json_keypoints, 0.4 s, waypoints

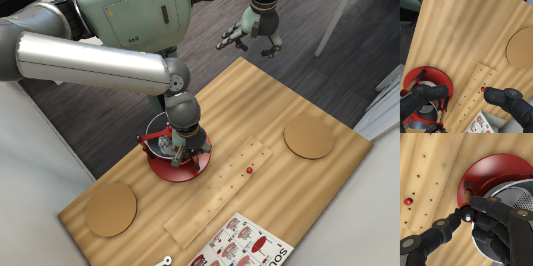R 500 -6 210, 0 0 -100, -62 -79 0, 18, tips 0 -16 143, 23 13 145, 0 20 146, -23 13 145. L 345 261 353, 0 0 -100, 71 70 0, 40, tips 0 29 129, 23 -102 129, 0 -28 130, -23 -102 129. Base. Camera 766 -39 873, -42 10 -90, 37 93 -7
{"right": {"points": [499.2, -5.5, 330.1, 511.4, 8.9, 210.1, 487.8, -21.1, 210.2], "thumb": [0.0, -16.1, 142.8], "index": [23.0, 13.1, 144.7], "middle": [0.0, 19.8, 145.7], "ring": [-23.0, 13.3, 144.7]}, "left": {"points": [344.4, 260.9, 472.7, 365.9, 281.8, 352.7, 323.3, 239.7, 352.6], "thumb": [0.0, 29.5, 129.1], "index": [23.0, -102.2, 129.2], "middle": [0.0, -28.1, 130.4], "ring": [-23.0, -102.5, 129.3]}, "base": [0.0, 0.0, 0.000]}

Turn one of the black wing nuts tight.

{"right": {"points": [500.2, -7.0, 331.3, 511.2, -2.6, 211.3, 489.3, -11.8, 211.3], "thumb": [0.0, -7.2, 140.0], "index": [23.0, 12.1, 144.7], "middle": [0.0, 13.4, 144.4], "ring": [-23.0, 12.3, 144.7]}, "left": {"points": [344.1, 261.2, 472.8, 365.7, 281.9, 352.8, 322.7, 239.4, 352.9], "thumb": [0.0, 29.4, 128.4], "index": [23.0, -101.8, 129.9], "middle": [0.0, -28.7, 130.7], "ring": [-23.0, -102.7, 129.7]}, "base": [0.5, -0.1, 0.000]}
